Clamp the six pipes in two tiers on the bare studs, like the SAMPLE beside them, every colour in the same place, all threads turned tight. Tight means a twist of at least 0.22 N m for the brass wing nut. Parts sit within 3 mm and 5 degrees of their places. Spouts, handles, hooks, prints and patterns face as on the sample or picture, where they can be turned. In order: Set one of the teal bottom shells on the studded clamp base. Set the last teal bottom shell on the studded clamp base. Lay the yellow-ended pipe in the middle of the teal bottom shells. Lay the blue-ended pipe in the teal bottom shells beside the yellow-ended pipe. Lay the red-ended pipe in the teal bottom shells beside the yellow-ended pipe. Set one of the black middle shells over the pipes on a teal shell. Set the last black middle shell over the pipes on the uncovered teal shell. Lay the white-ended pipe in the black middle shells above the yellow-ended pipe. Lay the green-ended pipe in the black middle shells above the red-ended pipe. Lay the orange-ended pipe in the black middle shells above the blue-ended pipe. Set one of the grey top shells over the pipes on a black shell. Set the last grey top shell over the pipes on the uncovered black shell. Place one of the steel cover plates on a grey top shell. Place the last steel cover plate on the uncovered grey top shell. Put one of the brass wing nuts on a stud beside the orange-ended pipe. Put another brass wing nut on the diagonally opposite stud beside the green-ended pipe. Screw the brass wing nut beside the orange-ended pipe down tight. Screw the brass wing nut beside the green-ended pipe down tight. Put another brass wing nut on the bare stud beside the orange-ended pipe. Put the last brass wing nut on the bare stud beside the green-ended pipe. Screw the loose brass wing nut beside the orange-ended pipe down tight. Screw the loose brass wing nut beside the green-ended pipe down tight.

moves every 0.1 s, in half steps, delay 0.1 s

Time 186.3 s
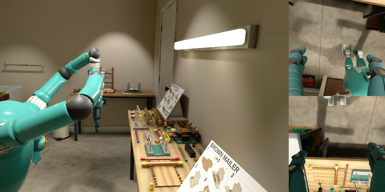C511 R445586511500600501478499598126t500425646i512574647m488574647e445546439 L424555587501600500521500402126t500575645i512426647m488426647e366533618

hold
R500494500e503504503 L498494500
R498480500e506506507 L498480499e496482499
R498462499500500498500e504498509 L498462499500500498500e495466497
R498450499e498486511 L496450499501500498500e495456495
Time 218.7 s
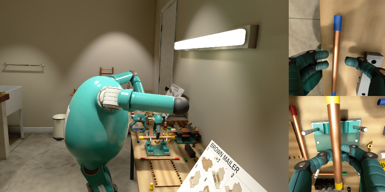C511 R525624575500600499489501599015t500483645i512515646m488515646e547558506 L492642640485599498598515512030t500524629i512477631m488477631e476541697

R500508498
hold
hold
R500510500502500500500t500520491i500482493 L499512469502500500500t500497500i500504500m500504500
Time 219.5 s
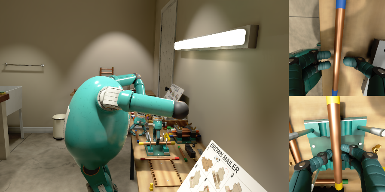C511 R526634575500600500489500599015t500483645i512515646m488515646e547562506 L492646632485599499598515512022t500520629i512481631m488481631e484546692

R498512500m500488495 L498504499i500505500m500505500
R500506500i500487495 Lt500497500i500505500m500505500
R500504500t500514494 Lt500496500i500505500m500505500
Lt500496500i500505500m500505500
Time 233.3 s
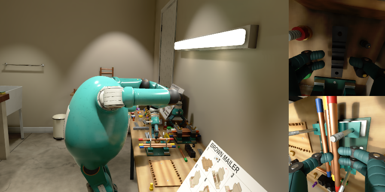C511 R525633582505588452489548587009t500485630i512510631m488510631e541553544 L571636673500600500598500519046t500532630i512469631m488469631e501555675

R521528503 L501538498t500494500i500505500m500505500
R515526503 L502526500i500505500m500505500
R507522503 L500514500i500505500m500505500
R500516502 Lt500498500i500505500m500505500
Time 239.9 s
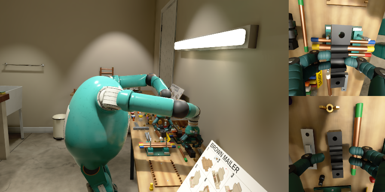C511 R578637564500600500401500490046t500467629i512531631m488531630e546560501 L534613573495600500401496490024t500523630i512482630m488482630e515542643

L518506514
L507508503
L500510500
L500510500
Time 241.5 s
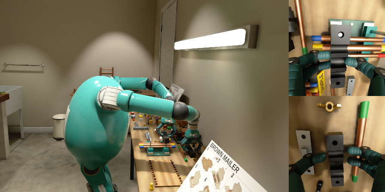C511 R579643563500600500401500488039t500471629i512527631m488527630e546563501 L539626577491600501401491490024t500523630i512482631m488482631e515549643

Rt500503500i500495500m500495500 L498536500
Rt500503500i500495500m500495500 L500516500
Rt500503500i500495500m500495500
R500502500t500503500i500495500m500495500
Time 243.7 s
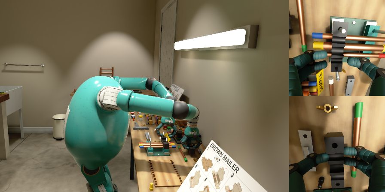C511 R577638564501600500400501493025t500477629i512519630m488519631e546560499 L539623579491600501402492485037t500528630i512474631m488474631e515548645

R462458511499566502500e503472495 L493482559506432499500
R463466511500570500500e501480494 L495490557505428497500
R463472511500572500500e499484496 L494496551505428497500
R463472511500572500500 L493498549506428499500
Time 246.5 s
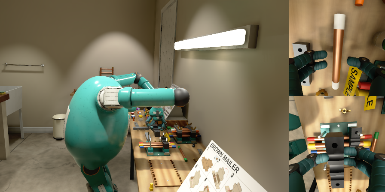C511 R523614580500600500599500512025t500477629i512518630m488519630e547547511 L532639644500600500598500518037t500528630i512474631m488474631e486544690

R477500499496500499500
R456502496491502498500
R454502497491500498500
R463502499494500499500
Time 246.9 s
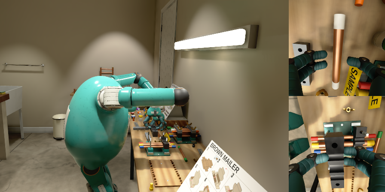C511 R518614579501600497599500511025t500477629i512518630m488519630e547547514 L532639644500600500598500518037t500528630i512474631m488474631e486544690

R479506499
R494508499
R500510500
R500510500
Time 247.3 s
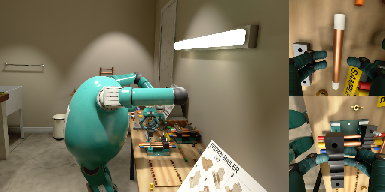C511 R513616579501600494599500511025t500477629i512518630m488519630e547547518 L532639644500600500598500518037t500528630i512474631m488474631e486544690

R500510500
R500510502i500493498m500492496
R500510502
R500508500
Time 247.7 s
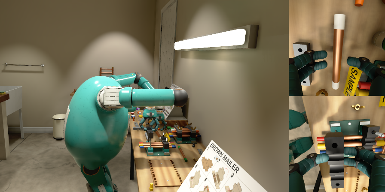C511 R513618579501600494599500511025t500477629i512518630m488519630e547549518 L532639644500600500598500518037t500528630i512474631m488474631e486544690

hold
R500502500
hold
hold
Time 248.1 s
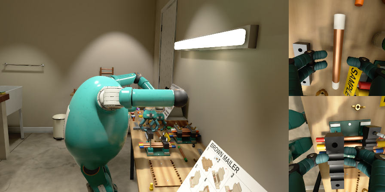C511 R513619579501600494599500511025t500477629i512519631m488519630e547550518 L532639644500600500598500518037t500528630i512474631m488474631e486544690

R500516500 L501518498t500495500i500505500m500505500
R500538500 L501532494
R500558500 L501534494t500495500i500505500m500506500
R502564500 L501522498t500497500i500505500m500506500
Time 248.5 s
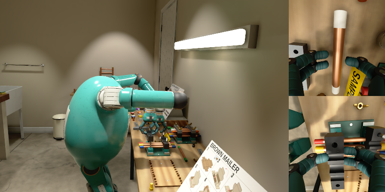C511 R513625579501600494599500512025t500477629i512519631m488519630e547552518 L532643643500600500598500518029t500524630i512477631m488478631e487546689

R502554500e497528505 L500512500t500498500i500505500m500506500
R500536500 Lt500498500i500505500m500506500
R500516500 L500500498498500500500t500497500i500505500m500506500
Lt500496500i500505500m500506500
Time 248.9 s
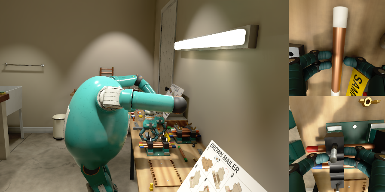C511 R513635579501600494599500512025t500477629i512519631m488519630e547559519 L532646643500600500598500518021t500521630i512483631m488484631e488548689

R500502500 L500500500t500500499i500505499m500501499
Lt500500499i500501499m500502499
Lt500496497i500502498m500504497
Lt500492496i500504497m500506497
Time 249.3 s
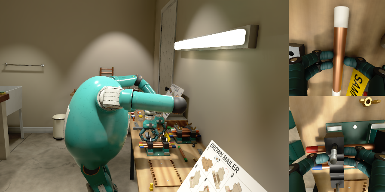C511 R513635579501600495599500512025t500477629i512518631m488518630e547559519 L532646643500600500598500518018t500521630i512486631m488486631e488548689

Lt500490495i500507497m500508496
Lt500491496
Rt500507498i500495498m500494497 Lt500491496i500507497m500509496
Rt500502499i500498499m500498499
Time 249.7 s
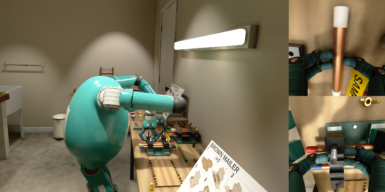C511 R513635579501600495599500512025t500477629i512518631m488518630e547559519 L532646643500600500598500518016t500519629i512487630m488487630e488548689

R500500500t500499500i500501500m500501500
Rt500498500i500502500m500502500
Rt500497500i500503500m500503500
R500498500t500496500i500504500m500504500 L500492500
R500496500t500496500 L500480500
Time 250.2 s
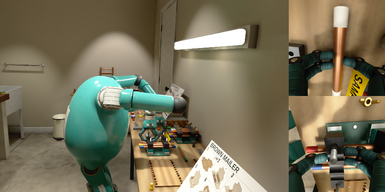C511 R513635579501600494599500512030t500474629i512521630m488521630e547559519 L532646643500600500598500518015t500519629i512487630m488487631e488548689

R500482500t500499500i500504500m500504500 L501458498
R500466502t500501500 L502436489500502500500e494458501
R506448501 L499416469500520500500e500448492
R516440496 L498406447500542500500
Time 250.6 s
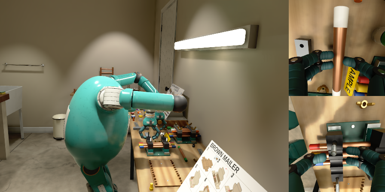C511 R514631580501600495599500511036t500472629i512525631m488525630e547557519 L532637642500600499598500518015t500519629i512487630m488487631e486543690

R545446491501500506500 L499416428500558500500
R576462482501502512500 L497438417500568502500
R602480478502504516500 L498454412500572502500
R614494477503502520500 L500464414500572500500
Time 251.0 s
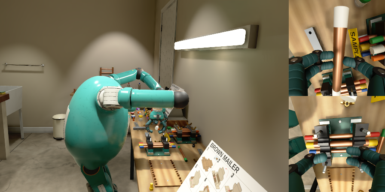C511 R523620578497600495599504511036t500473629i512526631m488526630e547550511 L531620628500600500597500477015t500519629i512487630m488487631e490534684

R616506477501502522500 L499472416498572500500e541488449
R616516477503504520500 L497476417498570500500e540488445
R610534478502504518500 L498482412498570500500
R602550478502502516500 L496486406498572500500
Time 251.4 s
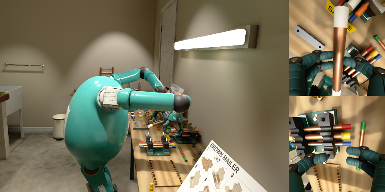C511 R551622572480598497598521508036t500473629i512526631m488526630e547553502 L530612607500600500566500425015t500519629i512487630m488487631e500531673

R576566484502502510500 L496494398500572500500
R551574490501500504500e500538525 L497504394500566500500
R528566495e499530521 L496528404498550500500
R512546499500500498500e497522513 L495550425498530499500
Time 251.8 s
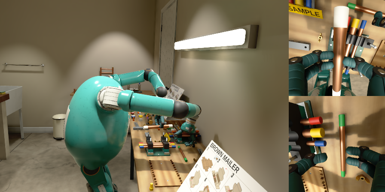C511 R565634568472596498596528507036t500473629i512526631m488526630e547561507 L530612587500600500526500403015t500519629i512487630m488487631e510533656

R502522501 L496554458500514498500
R499506502 L500546482
L499526496
L500508500498498500500
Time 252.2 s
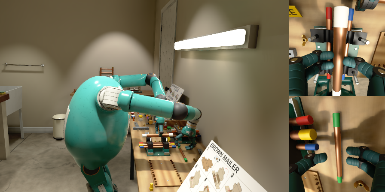C511 R567641568473596498596527507036t500473629i512526631m488526630e546564508 L529623576500600500511500401015t500519629i512487630m488487631e514541645

hold
hold
R500520484t500505500i500496500m500496500 L499510502500502500500
R501538469t500506500i500495500m500495500 L499522502
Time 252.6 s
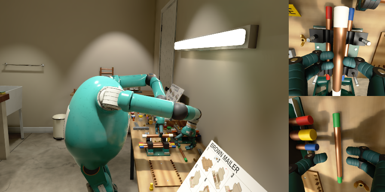C511 R567641568473596498596527507036t500473629i512526631m488526630e546564508 L529624576500600499512499401015t500519629i512487630m488487631e514541646

R498538474500500502500i500495500 L499526502502502500500
R495526489i500495500m500495500 L500522500
R497514497t500502500i500495500m500495500 L500518500
Ri500495500m500495500 L500514502
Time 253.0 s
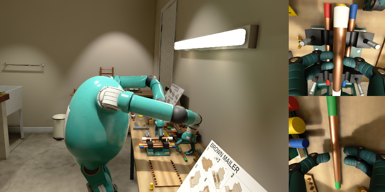C511 R566648563472596498596528507024t500479629i512520630m488520630e545568505 L529629576500600500510500401015t500519629i512487630m488487631e515544645

Rt500503500i500495500m500495500 L500508500
Rt500503500i500495500m500495500
Rt500504500i500495500m500495500 L500500500
Rt500504500i500495500m500495500
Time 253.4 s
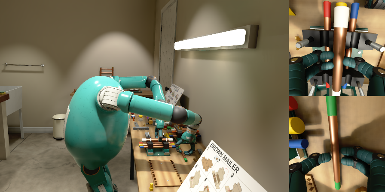C511 R566648563473596498596527507017t500481629i512515630m488515630e545568505 L529631577500600500510500401015t500519629i512487630m488487631e515546645

Rt500504500i500495500m500495500
Rt500504500i500495500m500495500
Rt500499500i500498500m500498500
Rt500503498i500498499m500499499
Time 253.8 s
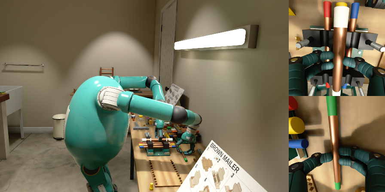C511 R566648563472596498596528507009t500484630i512510631m488510631e545568505 L529631577500600500510500401015t500519629i512487630m488487631e515546645

Rt500506496i500496497m500496497
Ri500497498m500497498
Rt500508496i500495498m500495498 Lt500492496i500505498m500506497
Lt500497499i500502500m500502499
